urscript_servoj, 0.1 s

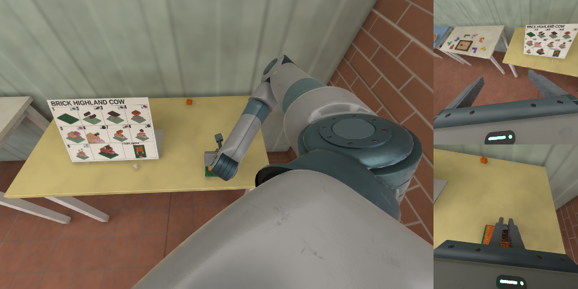R joints 64 49 -127 135 10 -105 -34, 416 -361 94, 52 -45 -73, -66 -75 0, 14. L joints 92 82 -45 139 91 -96 -142, 462 399 594, 68 -3 -73, -24 -95 -18, 128. Torso joints 804. Base. Head -43 55. Camera 106 -48 779, 42 -39 -82, -68 -73 0
servoj([1.1234, 0.8532, -2.2127, 2.3543, 0.1778, -1.8253, -0.5868]) # right
rq_move(226) # right
servoj([1.6061, 1.4299, -0.7804, 2.4295, 1.5883, -1.6686, -2.4844]) # left
rq_move(0) # left
set_torso([0.804])
set_base([0.000, 0.000, 0.0000])
set_head([-0.7508, 0.9600])

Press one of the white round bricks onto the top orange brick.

servoj([1.1237, 0.8529, -2.2124, 2.3548, 0.1797, -1.8250, -0.5873]) # right
rq_move(254) # right
servoj([1.6070, 1.4277, -0.7804, 2.4283, 1.5882, -1.6705, -2.4840]) # left
set_base([0.000, 0.000, 0.0003])
set_head([-0.7480, 0.9601])
